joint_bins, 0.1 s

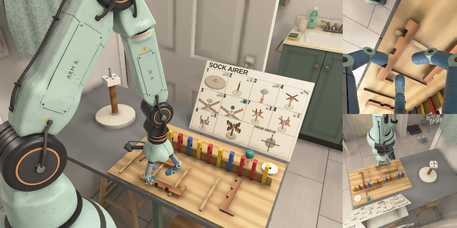R joints 42 29 137 16 11 -34, 238 -222 874, -1 0 -100, 92 -39 -1, 42, tips 0 -29 132, 25 15 133, -25 15 133. Torso joints 315. Base. Camera -402 -337 1540, 83 10 -55, 12 -99 0

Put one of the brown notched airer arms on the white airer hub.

128 128 128 128 128 128 75 128 128 128 128 128 128 128 128 128 128 128 128 128
